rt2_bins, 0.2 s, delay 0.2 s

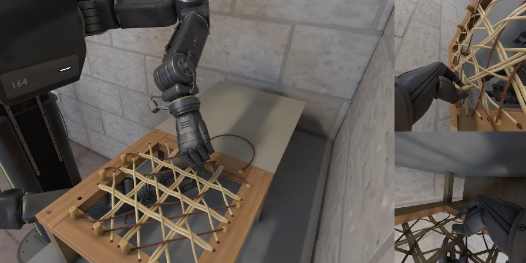R 547 25 859, 75 1 67, 37 82 -43, 7, tips 12 25 104, 13 53 105, 5 36 62, -8 34 55, -18 33 50. L 562 26 913, 39 20 -90, -45 89 1, 3, tips 13 -28 104, 13 -50 105, 6 -38 52, -9 -35 47, -18 -35 43. Base. Camera 731 -315 1261, -39 73 -56, 87 49 3

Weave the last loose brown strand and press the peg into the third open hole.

0 128 128 128 128 128 128 232 128 128 128 128 128 128 128 128 128 128 128 128 128 128 128 130 129 129 123 136 128 255 128 128 128 128 128 128 128 128 128 128 128 128 128 128 128 128 128 128
